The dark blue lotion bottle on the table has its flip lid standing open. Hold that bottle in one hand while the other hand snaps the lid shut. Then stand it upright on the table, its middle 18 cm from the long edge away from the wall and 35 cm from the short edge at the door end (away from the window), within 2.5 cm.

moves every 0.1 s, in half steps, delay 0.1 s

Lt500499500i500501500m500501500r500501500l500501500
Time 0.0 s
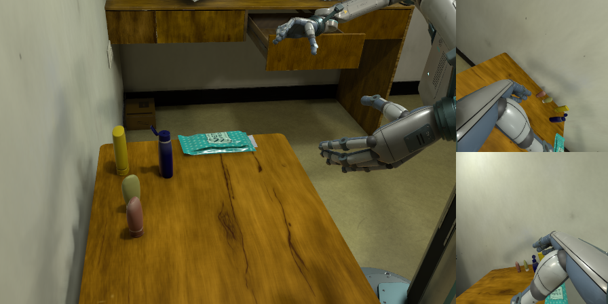C534 R556598542486538409407463499093t515490622i521603619m504605623r487605619l472601598e664569611 L553580390449529581565452559093t515510622i521397619m504395623r487394619l472398598e591530447

R497500496502498501500 L493504505t500489500i500510503m500511500r500512500l500508504
R496500491504498502500 L484510512499502502500t500488502i500505502m500503501r500506500l500504502
R489498483508494507500 L465522526495504504500t500496500m500504500r500503500
R483496472513490509500 L446536541493506508500t500498500i500503501m500504500r500503500l500503501
R478496465518488512500 L431546551493508508500t500500499i500504501m500503499l500503502
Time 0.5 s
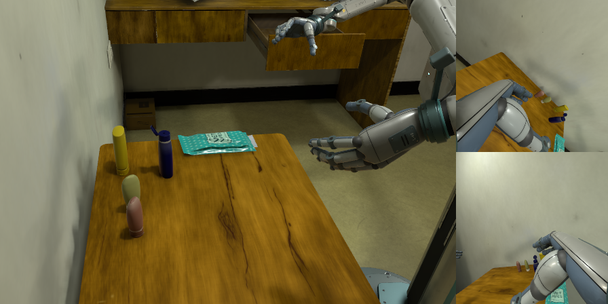C534 R555598540487541410409460494093t515490622i521603619m504605623r487605619l472601598e661567611 L548583394450529581568455558084t515501623i521402621m504401623r487402620l472403601e589532450

R475496459519486515500 L426550555491508509500t500498500m500504500
R474496456521486516500 L424550559491508509500t500488500i500506501m500503500
R477496455522486514500 L425548557492508510500t501473498i499514502m500508500
R477494455521486516500 L424548559491508511500t500496500i500503501m500502500e483562548
R477494455521486516500 L423548556490508510500t500511500i500495499m500499500e488554542
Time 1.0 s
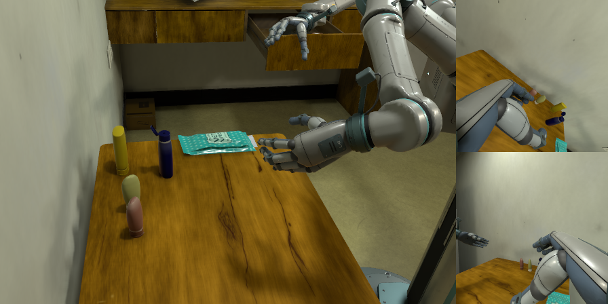C534 R549598528492557418417451474093t515490622i521603619m504605623r487605619l472602598e648559607 L527597410454531583576466555056t516483622i521415623m504409623r488406620l472406602e583546462

R477496455521486516500 L423550556491506509500e499522522
R475494454521486516500 L424550559492508510500e505492503
R477494455520486513500 L424548559492508510500t500503499e503480486
R478494453522486514500 L422548558491508509500e499480477
R477496455521484516500 L423546556490508510500e495488472
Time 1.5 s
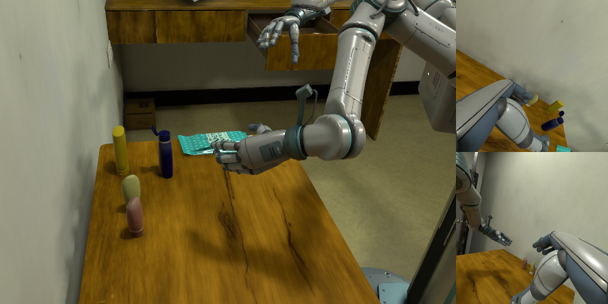C534 R542597517494571430429447453093t515490622i521603619m504605623r487605619l472602598e635552599 L506610426458534584583477551076t515498622i521407622m504407623r488406620l472406602e581551466

R477496455521484516500 L422548558490508510500e487514486
R475496454521486516500 L421548559490506510500
R477496455521486516500 L424550559490506510500
R477496455521486516500 L430556557490508510500
R477494455521486516500 L435562556490508510500
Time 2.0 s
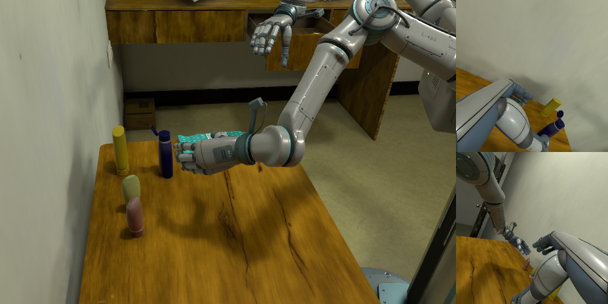C534 R536596505492582444446449433093t515490622i521603619m504605623r487605619l472602598e624546588 L486624442461537584588489546076t515498622i521407622m504407623r488406620l472406602e577557462

R478496453521486516500 L442570555490508510500
R479496456520486513500 L450578553490508510500
R480498462518488512500 L460576547492508510500
R483496468514490512500 L472570539493506508500
R490498476511492509500 L483552527493504508500e494554494
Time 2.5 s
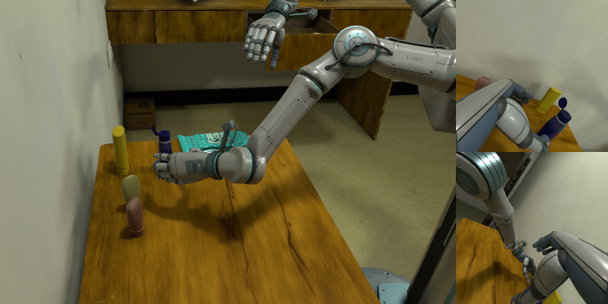C534 R529595494487590459462457418093t515490622i521603619m504605623r487605619l472602598e616541574 L473644456465540584592500538076t515498622i521407622m504407623r488406620l472406602e572574460

R494498485506496506500 L491534516494502506500
R497498494503498504500 L496516507
hold
hold
L499502502t500499500i500501500m500501500l500501500
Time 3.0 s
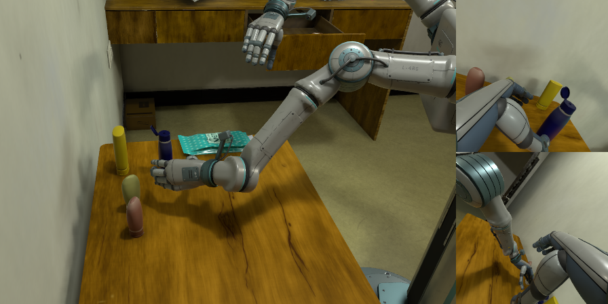C534 R528595491484591462466459415093t515490622i521603619m504605623r487605619l472602598e614541570 L471651460465542584593504537076t515498622i521407622m504407623r488406620l472406602e571583459

L497508514500502500500t500490500i500505501m500509500r500510500l501509503
L493514528i500506501m500504500
L489520544t500497500i500508501m500505500l500506502
L485524556498500499500t499500500i500505500m500504500l499500500
L482522557t500501500l499500500
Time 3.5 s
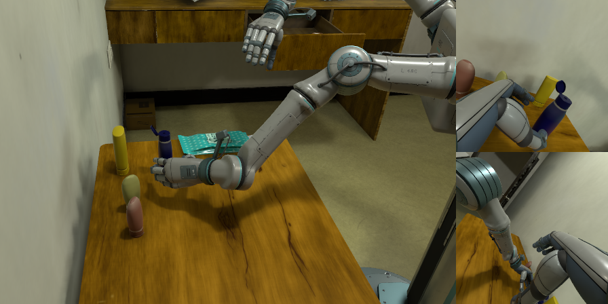C534 R528595491484591462466459415093t515490622i521603619m504605623r487605619l472602598e614541570 L469654467466542584593504536062t515491622i521415623m504413623r488415620l472415605e571585459

L482520554t500498500
L485514540i500501500l500501500
L492510527t500491499i500505500m500503499
L495504513t500499500i500499500m500500499
Li500498500m500499500
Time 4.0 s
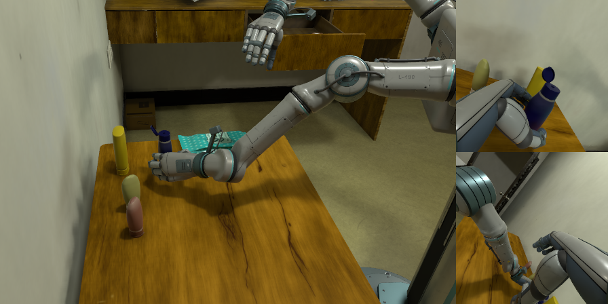C534 R528595491484591462466459415093t515490622i521603619m504605623r487605619l472602598e614541570 L465658478466543584593504536052t515486622i521419623m504418623r488415620l472415605e572590460

hold
hold
L497498501t500495500i500506500m500506500r500505500l500498500
L496500500t500488500i500512500m500512500r500511500l501503501
Li500512500m500512500r500511500l501505502
Li500512500m500512500r500513500l500508502
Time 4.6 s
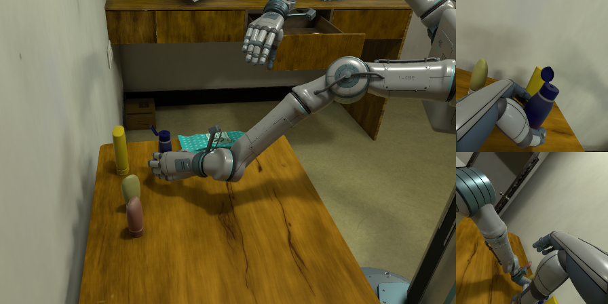C534 R528595491484591462466459415093t515490622i521603619m504605623r487605619l472602598e614541570 L465658478466543584593504536046t515483622i521422623m504422623r488421620l472415605e572591459

Lt500497500i500507500r500512499l500509502
Lt500508500i500502500m500501500r500508499l500513501
Lt501491497i500507499m500502499l500511501
Rt517510503i501507497m500503499r500501500 Lt502474491i500513497m500506497
Rt545535498i502520490m500512497r499508497l499502499 Lt504462485i499524493m500514496r500505499l500507500
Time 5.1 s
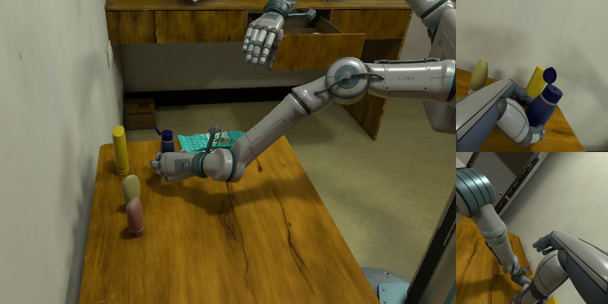C534 R528595491484591462466459415093t515490622i521603619m504605623r487605619l472602598e614541570 L465658478466543584593504536034t515481622i521433623m504432623r488435619l472431608e572591459

Rt558564481i504526483m500531486r498519490l496506496 Lt503466486i499525492m500513496r501506498
Rt538583461i504527478m500537479r496527482l492512491 Lt503466486i499527492m501514496r501507498l500505500
Rt500579455i503518483m501524484r496525479l491513488 Li499526492
Rt482551469m501512490l493512487 Lt503464485r500505499
Rt480524486i500500499m500507493l497504495 Li498524493
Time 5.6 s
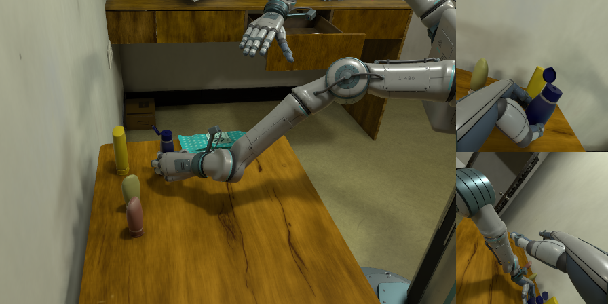C534 R528595491484591462466459415046t578579588i526637596m504643604r484633602l464613590e614541570 L465658478466543584593504536029t516479622i522435623m504435623r488437619l472439608e572591459

Rt491504499i497492508m500499501r500503497l499502497
Rt494488509i492464525m499468520r500483514l500494506
Rt489473513i491433527m500415516r503436522l503468518
Rt478461508i496426515m501403489r506407500l513431509
Rt469457498i499451502m502428467r508417471l517428486
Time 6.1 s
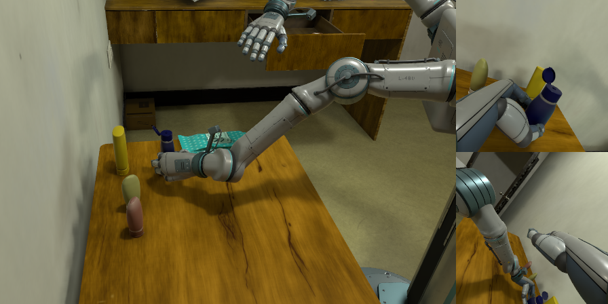C534 R528595491484591462466459415002t553589585i518603619m504609622r483616613l462608593e614541570 L465658478466543584593504536029t515479622i519436623m504436623r487438619l472439608e572591459

Rt478471493r501456467l511451474
Rt487485494r502484477l509481477
Rt495495497i500497499m501497494r502496490l505496492
Rt498497497r501498493l502497494 L498498499
R497502494t497498498l501499496 L498492499
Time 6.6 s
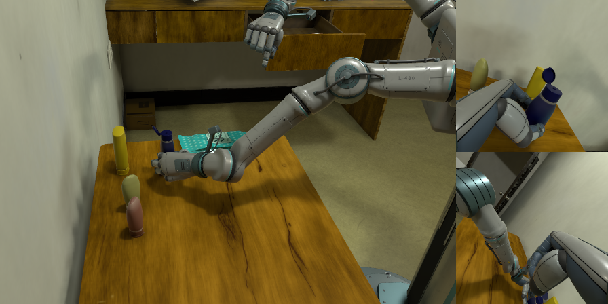C534 R528595491484591462466459415000t524547582i517554621m506537589r491532581l480534575e614541570 L465658478466543584593504536029t515479622i519436623m504436623r487438619l472439608e572591459

R493506487i501497499 L500482500
R490510476i501496499 L504464500
R484514466 L512450495500502500500
R477520455i500499500 L534444484
R474524447 L557450472e512422525
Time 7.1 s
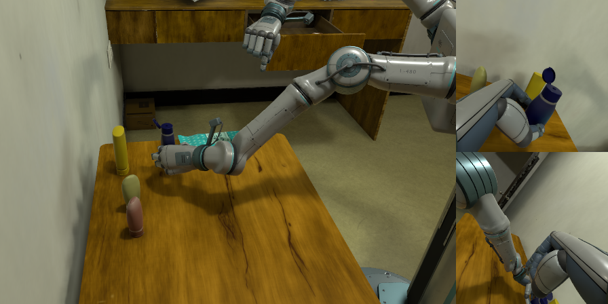C534 R526597486485591462466459415000t522545580i518549619m506536587r491532578l480532571e611542566 L466651478466543584593504536029t515479622i519436623m504436623r487438619l472439608e572584462

R473524442 L576468466500502500500e511418506
R470526438500500500500 L589486462e507426488
R470526438 L593498460501504498500e507440483
R471526441500502500500 L590498461
R471526441 L594498458
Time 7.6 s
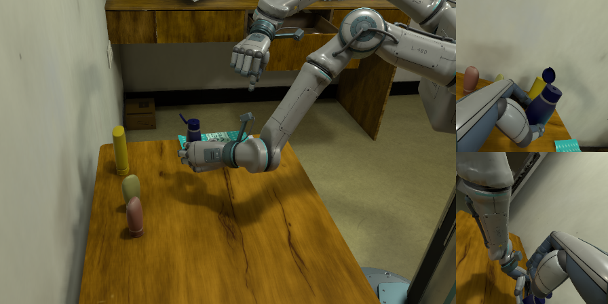C534 R518604471485591462466460415000t522545580i518550619m506536587r491532578l480532571e602549553 L485644468466543584593504535029t515479622i519436623m504436623r487438619l472439608e575564464

R472524443 L594498458e504464477
R473522446 L593498460502504501500e501466469
R474522452 L588498460
R480518462 L577500465
R486512472 L564498471t502462484i501522493m500510496
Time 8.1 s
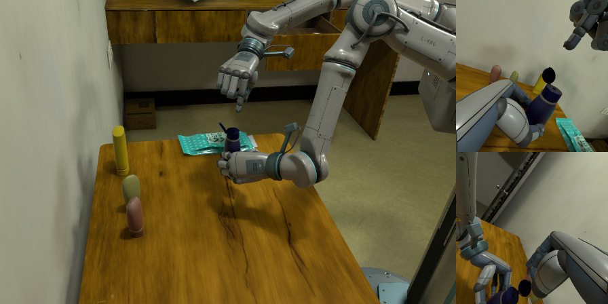C534 R511611456485592462466460415000t522545580i518550619m506536587r491532578l480532571e596560537 L510643457467542584594504534029t515479622i519436623m504436623r487438619l472439608e577555460

R492506482 L545498481
R495504488 L526500487500502500500
R497502494 L511500492i498520494
hold
hold
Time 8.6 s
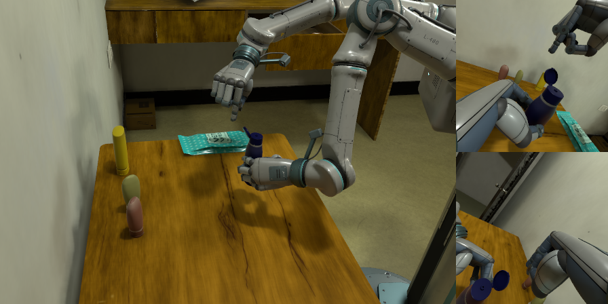C534 R508612451485591462466459415000t522545580i518550619m506536587r491532578l480532571e595565530 L521643452468543585594504533029t514480622i521437623m504436623r487437619l472439608e577554458

hold
R502512501
R504528502
R511544504
R519548506497500501500
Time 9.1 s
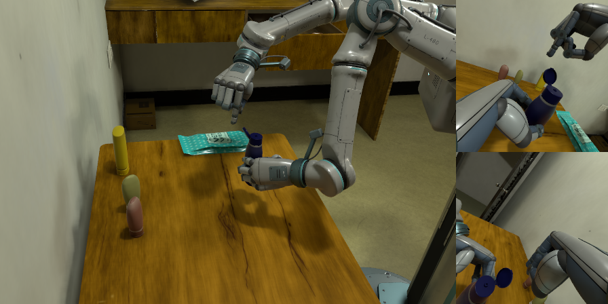C534 R509615451485591462466459415000t522545580i518550619m506536587r491532578l480532571e595566531 L521643452468543585594504533029t514480622i520436623m504436623r487437619l472439608e577554458

R532530513495500502500 Lt505461484i500521494
R545506518494500503500
R550494521491500504500
R552496522488498505500
R547502519488498505500
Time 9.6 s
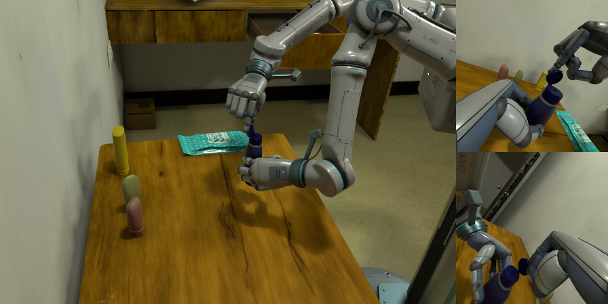C534 R518621454483589458466454418000t522545580i518550619m506536587r491532578l480532571e596563546 L521643452468543585594504533029t514480622i520437623m504436623r487437619l472439608e577554458

R539512517489500503500e507516558
R524520511493500501500
R511524504
R502528501
R499534502
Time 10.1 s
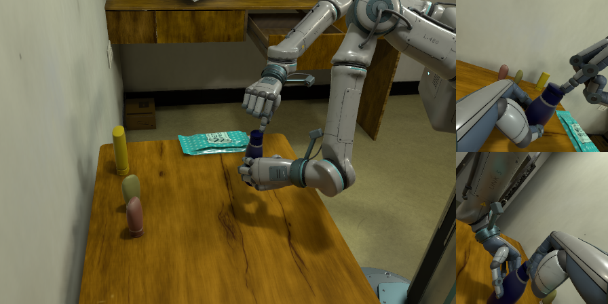C534 R526624458480585451468447421000t522545580i518550619m506536587r491532578l480532571e597567559 L521643452468543585594504533029t513480622i520437623m504436623r487437619l472439608e577554458

R500540504 Lt508461484
R500544504 Lt508462484i500522493m501512495
R499546502i500497499
R497544501
R499540502 L498484499
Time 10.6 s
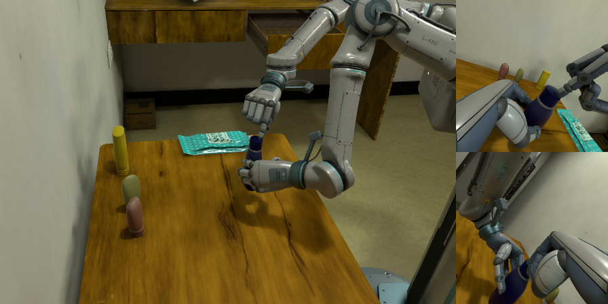C534 R527629458480584450468446422000t522545580i517554621m506536587r491532578l480532571e596571560 L521645453469544584594504533029t507479621i520436623m504435623r487435620l472439608e576555458

R500528500
R500514500i501494498
R498500499
R499478497i501493498
R500456496
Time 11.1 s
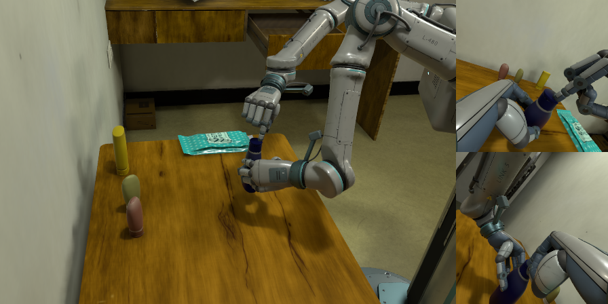C534 R526629458480584450468447422000t522545580i517553620m506536587r491532578l480532571e596571560 L521644453468543585594504533029t506479621i520436623m504435623r487435620l472439608e577554458

R503444499i501494498 Lt510462485
R506444506i500499500
R506460510i500501500 Lt506462484m500510496r500502499
R503478511i500502501
hold
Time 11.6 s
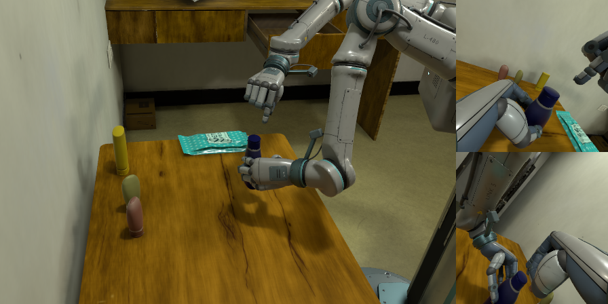C534 R527617459480585451468447421000t522545580i518548619m506536586r491532578l480532571e599561560 L521643452468542585594505533029t510479622i521436623m504436623r488437619l472439608e577554458

hold
R501500498
Lt506462485
R502498501 L501500498
R503496506 L503500486
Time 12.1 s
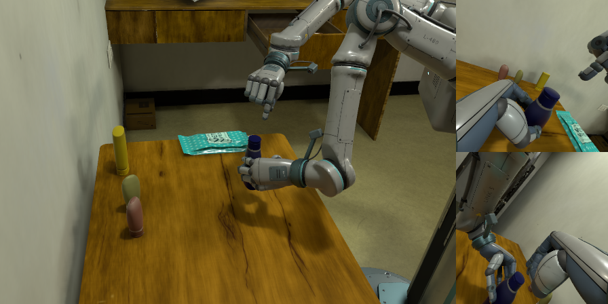C534 R527616460481585451468447421000t522545580i518550619m506536586r491532578l480532571e599560561 L521643452468543585594504533029t508479622i521436623m504435623r487437619l472439608e577554458

R506490515 L507500467
R511480526 L512502441e486516467
R515470538 L518504418e482520454
R520462550 L521504404e481524439
R524458556 L523504401e483524436
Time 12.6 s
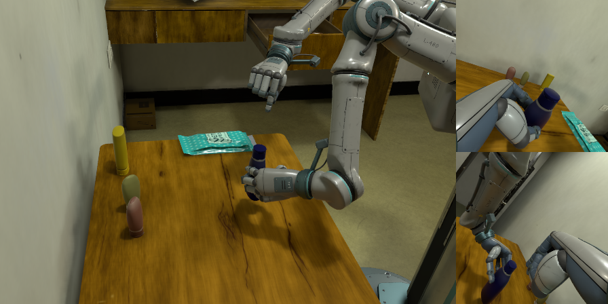C534 R530612465480585451468447421000t522545580i518550619m506536586r491532578l480532571e602557566 L524644441468543585594504533029t507479621i521436623m504435623r487436619l472439608e574556451

R524458556 L522504402
R521460553 L521504404
R517466544 L522504402502500501500t507463485m501512496
R513474535e527476517 L522506402
R508482523e518482508 L520514406
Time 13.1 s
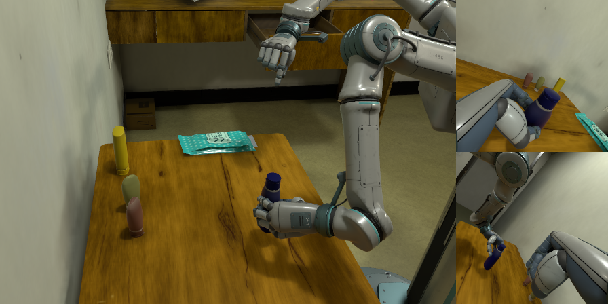C534 R536601480480585451468447421000t522545580i518550619m506536586r491532578l480532571e612549577 L530645414469542585594504533029t507479621i521436623m504435623r487436619l472439608e571562433

R505490512 L517524420
R502496505 L509534450499498502500
L502540483
L501536498
L501526503
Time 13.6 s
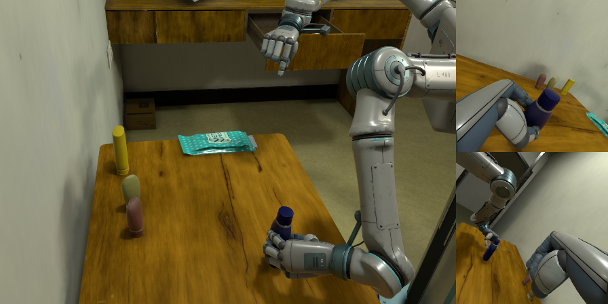C534 R537598483480585451468447421000t522545580i518550619m506536586r491532578l480532571e615546578 L533652397468542585594505533028t506479621i521436623m505435623r487435619l472439608e572572418

hold
L500502500
L500502500
hold
Lt506472491i499517495m500509496r501504499
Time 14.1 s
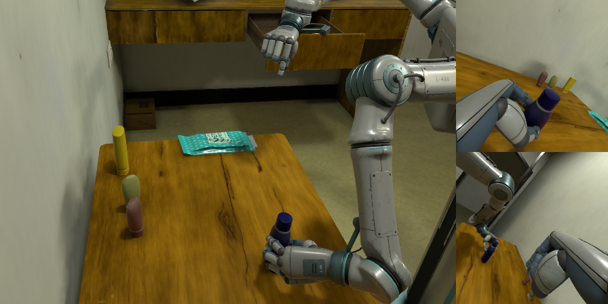C534 R537598483480585451468447421000t522545580i518550619m506536586r491532578l480532571e615546578 L533655397468542585594505533028t506479621i521436623m505435623r487435619l472439608e572574417

R500500500 Lt502490498i500506499m500503499r500501500
L503502499t500501500i500499500m500499500r500499500l500499500
L504502497t500503500i500497500m500497500r500497500l500496500
L505502496t500504499i500494500m500495500r500495500l501495500
L503500495t504512499i500482499m500485499r500488500l500478498
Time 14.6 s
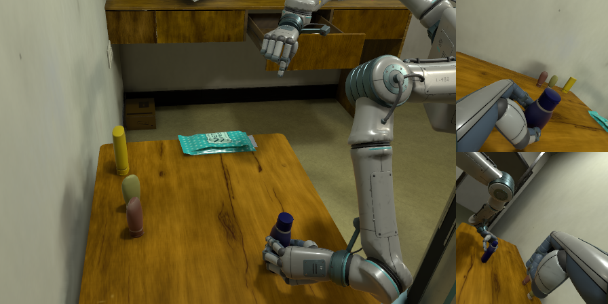C534 R537598483481585451468447421000t522545580i518550619m506536586r491532578l480532571e615546578 L534655397468542585594505533033t506481621i521434623m505433624r487433620l472438608e572574417

R500500500 L504498493t506520500i500473499m500479500r500478501l499472495
L507496488t506526501i500469496m499470500r500467500l498472493
L511492481t505518501i500480496m499477500l500484494
L517484466t503509500m499485499l501492496
L523476451m500495499r500496499l500494497
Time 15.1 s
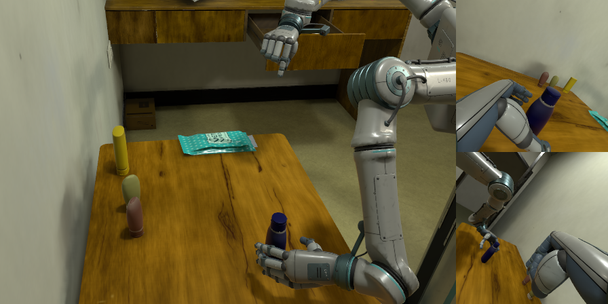C534 R537598483481585451468447421000t522545580i518550619m506536586r491532578l480532571e615546578 L536655394468542585594505533093t513508622i521399620m504400624r487399621l471404602e573574415

L524464445t501500500
L524454445
L518454455
L513460464
L507470474
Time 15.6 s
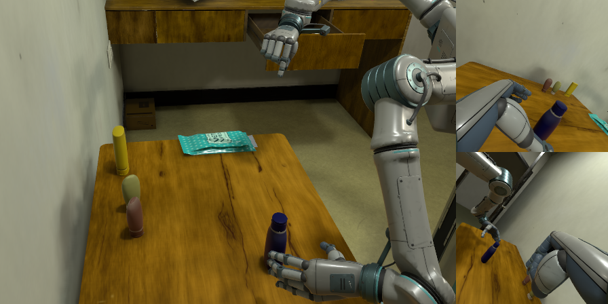C534 R537598483481585451468447421000t522545580i518550619m506536586r491532578l480532571e615546578 L542645380468542585594505533093t515510622i521397619m504395623r487395620l471399598e577570407

L504482484
L503494495
hold
L500500500
hold
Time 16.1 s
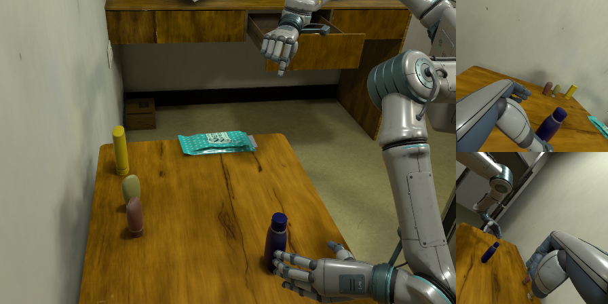C534 R537598483481585451468447421000t522545580i518550619m506536586r491532578l480532571e615546578 L543640377468542585594505533093t515510622i521397619m504395623r487395620l471399598e578568406

hold
hold
hold
hold
hold
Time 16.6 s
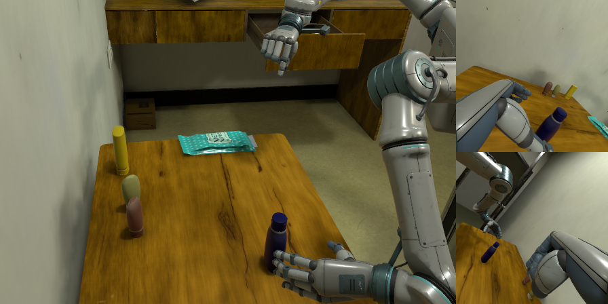C534 R537598483481585451468447421000t522545580i518550619m506536586r491532578l480532571e615546578 L543640376468542585594505533093t515510622i521397619m504395623r487395620l471399598e578568406

hold
hold
hold
hold
hold
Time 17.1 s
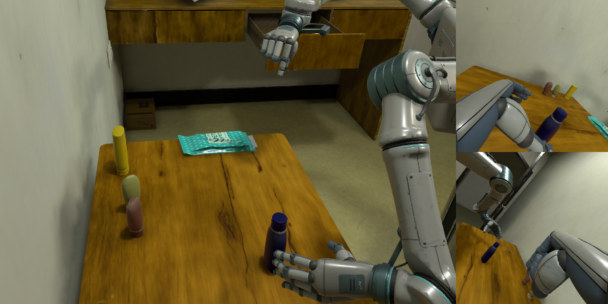C534 R537598483481585451468447421000t522545580i518550619m506536586r491532578l480532571e615546578 L543640377468542585594505533093t515510622i521397619m504395623r487395620l471399598e578568406

done
